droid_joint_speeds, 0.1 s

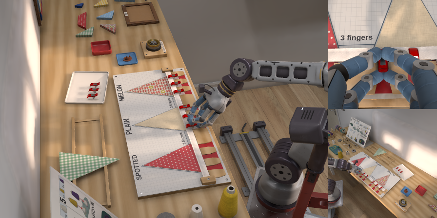R joints 10 -28 135 32 48 31, 635 43 42, 52 32 -80, 53 -85 1, 0, tips 18 -7 146, 18 6 147, -18 8 147, -18 -5 147. Torso joints 91. Base. Camera 364 1131 1074, 25 -71 -66, -94 -34 1

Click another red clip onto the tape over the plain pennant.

[0.09, -0.05, -0.01, 0.01, 0.09, -0.06, 1.00, 0.000, 0.000, 0.000, 0.000, 0.018, 0.006, 0.000, 0.013, -0.001, 0.000, -0.010, 0.000, -0.001, 0.000, 0.000, 0.00]
